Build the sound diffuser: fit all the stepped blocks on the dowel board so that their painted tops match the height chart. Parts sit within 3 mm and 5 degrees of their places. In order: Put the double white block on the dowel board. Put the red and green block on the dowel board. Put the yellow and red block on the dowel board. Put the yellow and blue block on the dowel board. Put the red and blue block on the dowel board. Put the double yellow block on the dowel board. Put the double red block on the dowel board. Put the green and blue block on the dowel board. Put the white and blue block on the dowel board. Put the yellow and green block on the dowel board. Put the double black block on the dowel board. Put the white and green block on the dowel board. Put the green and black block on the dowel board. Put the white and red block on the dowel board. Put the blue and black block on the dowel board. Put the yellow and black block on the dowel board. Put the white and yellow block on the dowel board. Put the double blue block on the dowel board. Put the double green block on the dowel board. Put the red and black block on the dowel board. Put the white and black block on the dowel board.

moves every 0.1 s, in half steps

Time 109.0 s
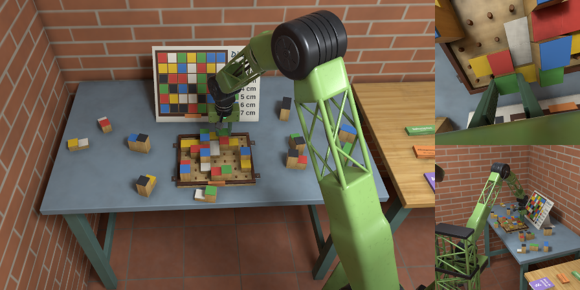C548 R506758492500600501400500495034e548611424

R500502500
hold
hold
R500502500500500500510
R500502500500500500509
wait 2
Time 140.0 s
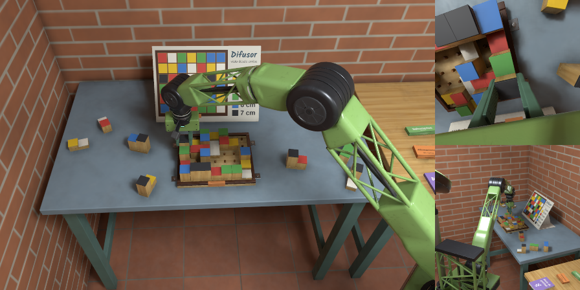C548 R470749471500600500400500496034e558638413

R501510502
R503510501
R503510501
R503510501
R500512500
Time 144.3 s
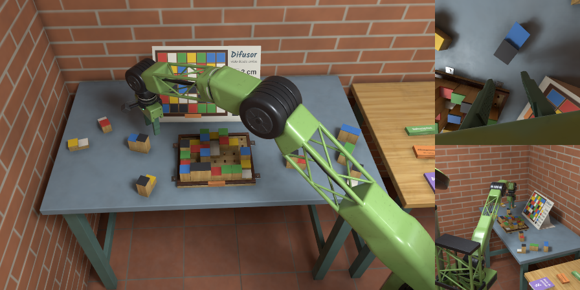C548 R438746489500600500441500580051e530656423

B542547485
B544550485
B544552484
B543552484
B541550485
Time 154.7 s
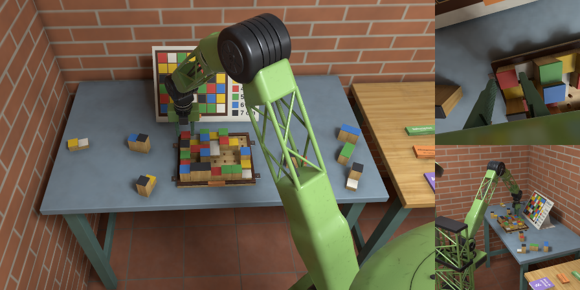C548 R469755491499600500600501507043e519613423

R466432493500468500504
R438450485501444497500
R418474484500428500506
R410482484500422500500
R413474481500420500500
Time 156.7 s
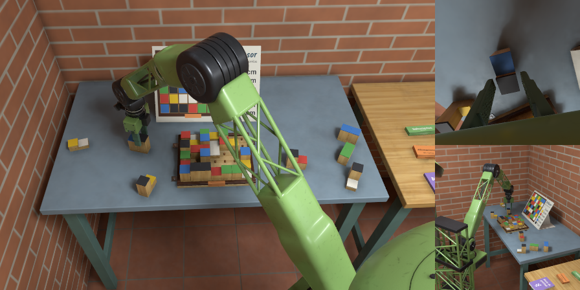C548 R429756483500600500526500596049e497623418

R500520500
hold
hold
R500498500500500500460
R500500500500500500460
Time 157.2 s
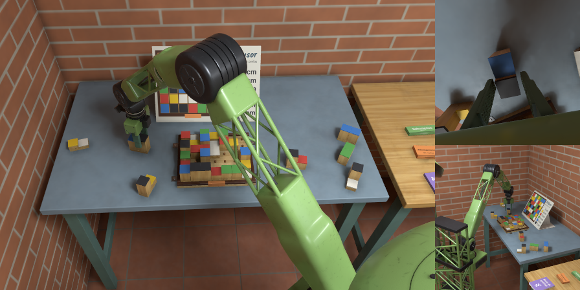C548 R429757483500600500526500596045e496624419

R500500500500500500460
R500500500500500500460
hold
hold
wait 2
R500476500
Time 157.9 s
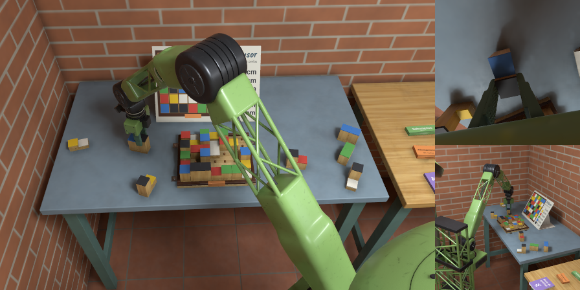C548 R429757483500600500526500596034e496624419

R502446499498502501500
R515414495500514500500
R533402491500532500500
R555412481500554500500
R571440478498572501500
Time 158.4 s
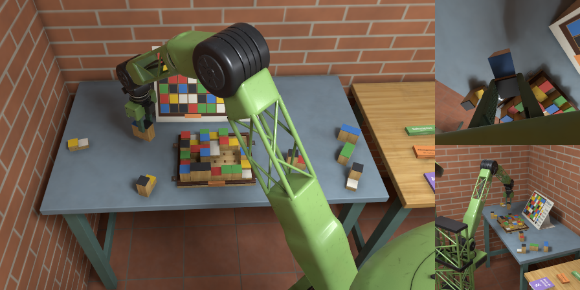C548 R438736480499600500554500584034e506613411

R578470475497582499500
R582486474499582498500
R580494475499582498500
R580494475500582500500
R580496475500582500500
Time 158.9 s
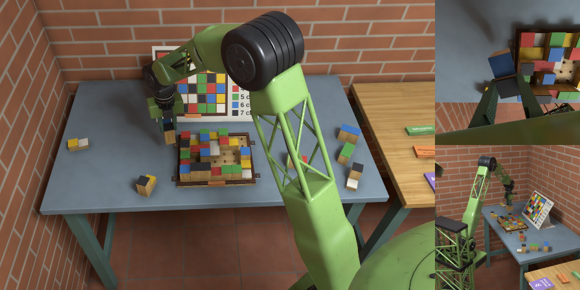C548 R460732473499600500597501523034e521602404

R582496474499582498500
R580496475499582498500
R580496475498582501500
R580496475500582500500
R580496475499582498500
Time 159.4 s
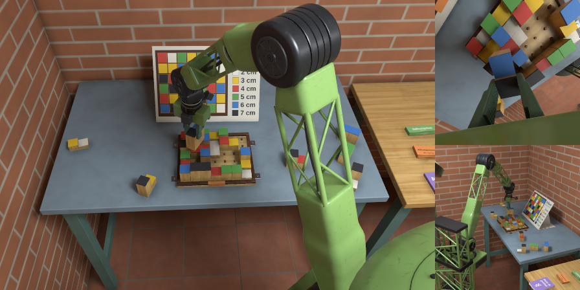C548 R481732466500600500586500448034e534594397

R580496475499582498500
R580496475500582500500
R578502475500582500500
R576506476499578498500
R569510479499570498500
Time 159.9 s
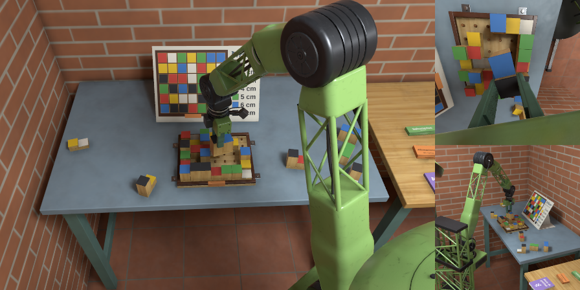C548 R502732458500600500528500404034e546588390

R556514483500558500500
R534524488500536500500
R515530495499516498500
R504522499
hold
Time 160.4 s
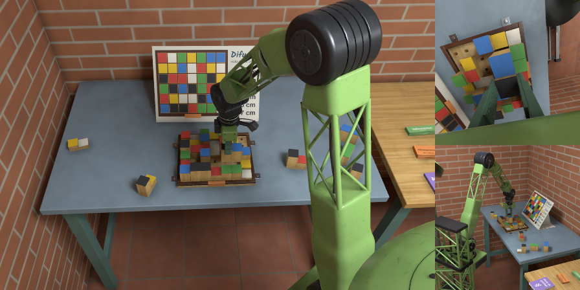C548 R509738456500600500505500400034e549588390

hold
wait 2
R500502500
R500506500
R500510500
R500510500
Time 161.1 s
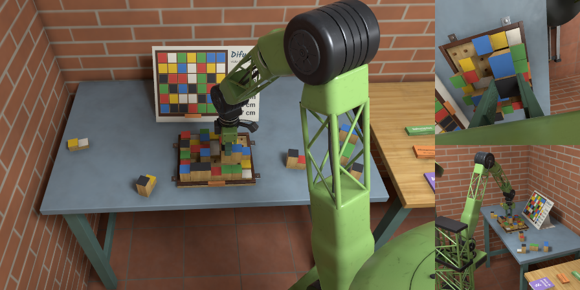C548 R509739456500600500505500400034e548589391

R501510502
R499510504
R499510504
R499510503
R500510500
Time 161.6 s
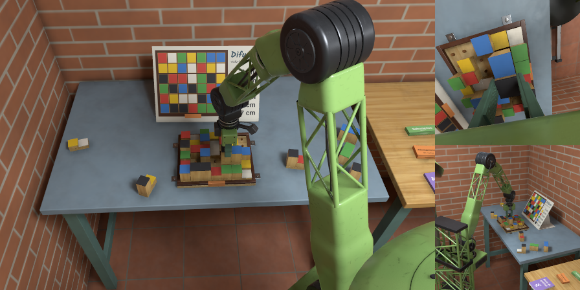C548 R509742457500600500505500400034e547590394

R500512500
R500512500
R500510500
R500510500
R497510499
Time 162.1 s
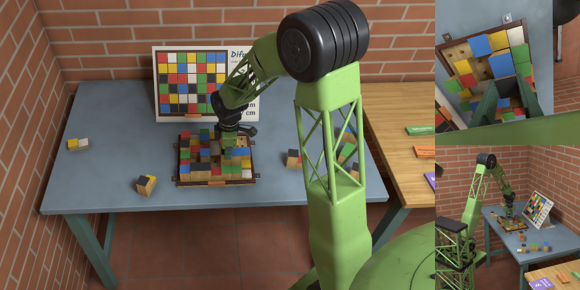C548 R509745457500600500505500400034e546591396

R497510499
R499510498
R500512500
R500512500
R500510500
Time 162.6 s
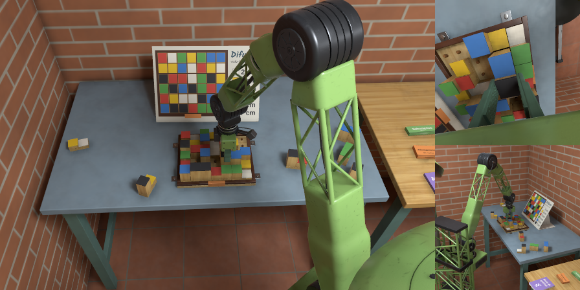C548 R508748457500600500505500400034e544592398

R500510500
R500512500
R502512499
R504510499
R502510499
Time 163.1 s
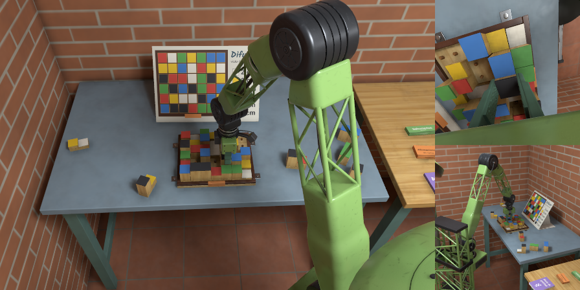C548 R509751457500600500505500400034e543593400

R500510500
R500510500
R500510500
R500510500
R500508500
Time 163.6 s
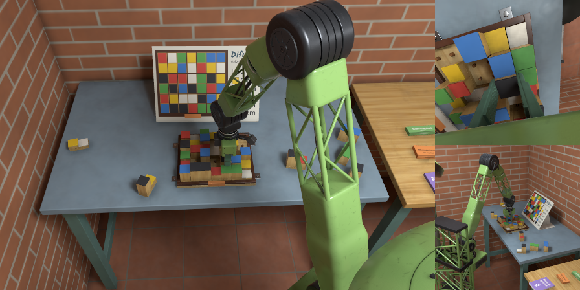C548 R509754457500600500505500400034e542594402

hold
hold
hold
R500502500501500502510
R500502500501500502509
hold
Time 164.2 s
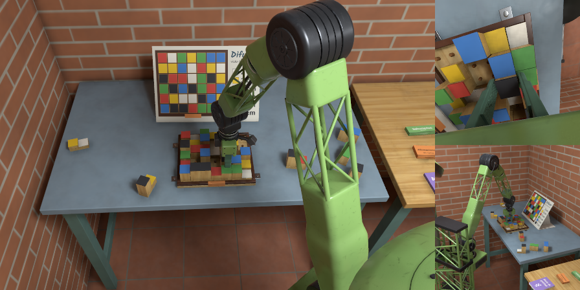C548 R509754457500600500505500400043e542594402

hold
hold
hold
R500476500
R495450498500496500500
R475444489500470500500
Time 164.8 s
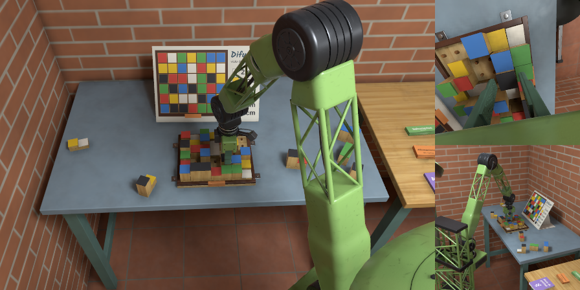C548 R508747456500600500509500400043e544592398

R448458484500442500503
R432476479500426500500
R426486475500418500500
R424496475500414500500
R423498473500414500500
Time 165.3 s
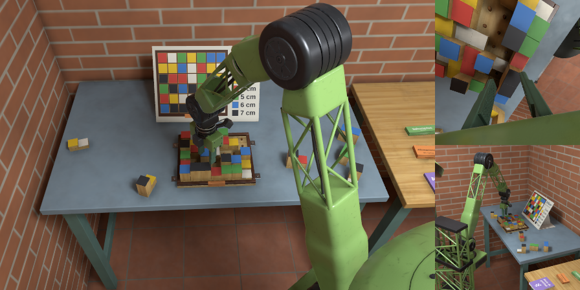C548 R491743451500600500567500426046e538591392

R423500473500416500500
R424500475500416500504
R424500475499414503500
R426498475499414503500
R424498475500416500500
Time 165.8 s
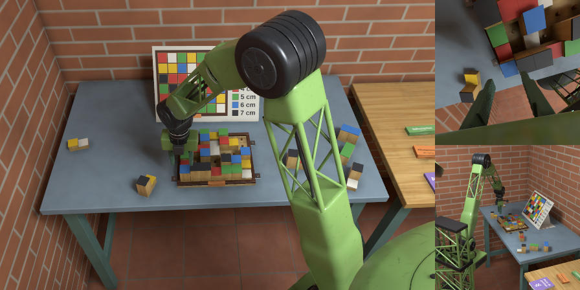C548 R468742444500600500600500504050e527594390

R423500473500416500500
R423500473500414500500
R426500475501414502500
R426502475499416503500
R426506477498418501500
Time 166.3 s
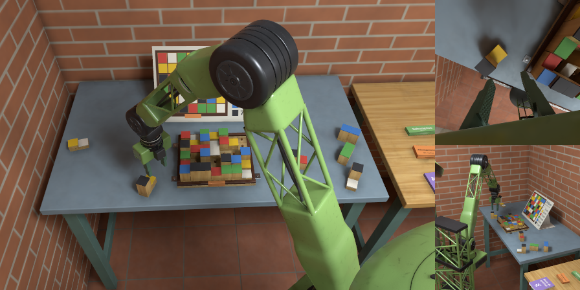C548 R450742438500600500572500569050e515598388

R433510478500426500500
R445514483501440502500
R466526488500462500500
R484532495500482500500
R495522498
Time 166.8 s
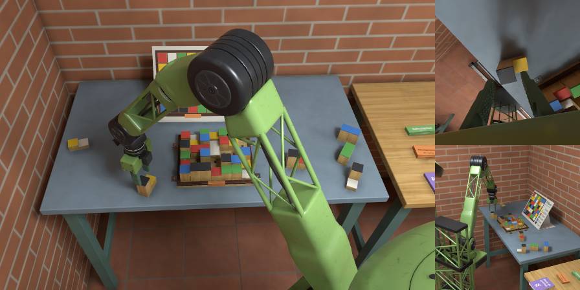C548 R438748434500600500533500594050e506603388

hold
hold
hold
R500522500
R499542498
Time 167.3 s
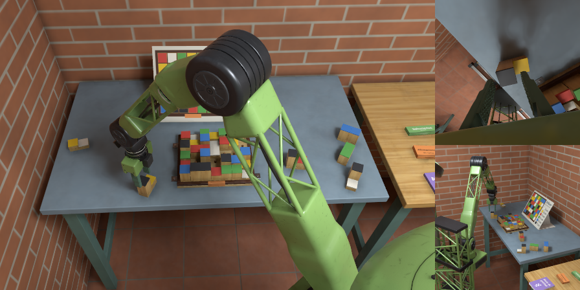C548 R438752434500600500534500594050e504604389

R497546499
R499534498
R500520500
R500508500
hold
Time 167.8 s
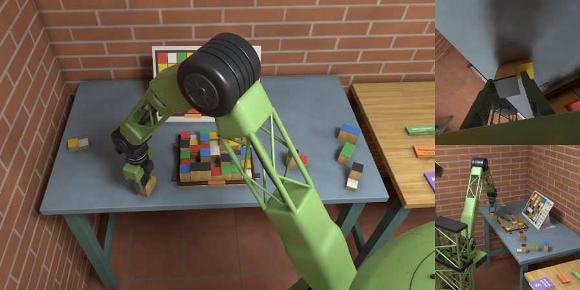C548 R438758434500600500534500594050e500607392

R500500500500500500460
R500500500500498500460
R500500500500500500460
R500500500500500500464
hold
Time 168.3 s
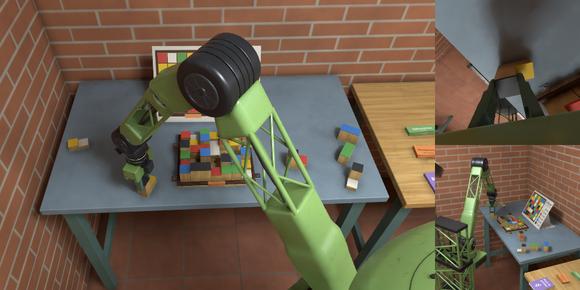C548 R438758434500600500533500594035e500607392

hold
R500476500
R501448502500502500500
R508416506501514502500
R517402513500532500500
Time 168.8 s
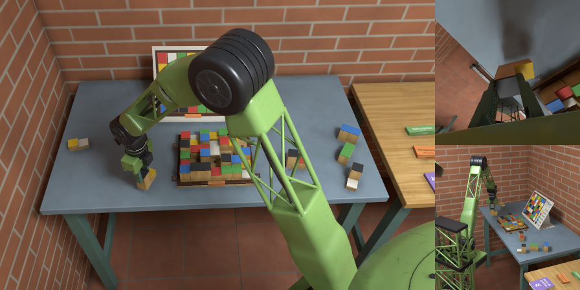C548 R439745435499600500540500592035e506602388

R531412521500554500500
R539440529500570500500
R543468532500578500500
R543482532499580498500
R541492534499580498500
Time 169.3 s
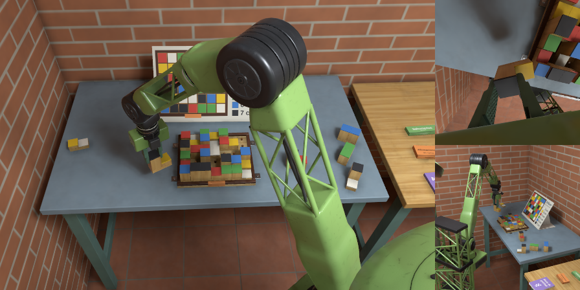C548 R448733441500600500585500553035e518596386

R543494534500580500500
R545492531500580500500
R545492531500580500500
R543494532500580500500
R543492532500580500500
